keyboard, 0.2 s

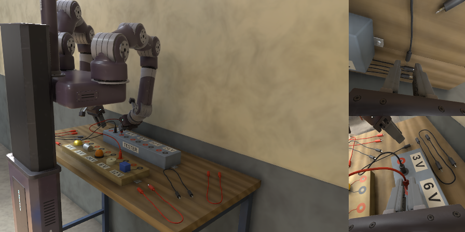R -239 428 1404, -52 59 62, 78 2 63, 12. L -383 462 1564, 27 91 33, -78 0 63, 27. Base. Camera 1348, 1 25 97, 100 -5 0

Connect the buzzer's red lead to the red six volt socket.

R> f1 x11
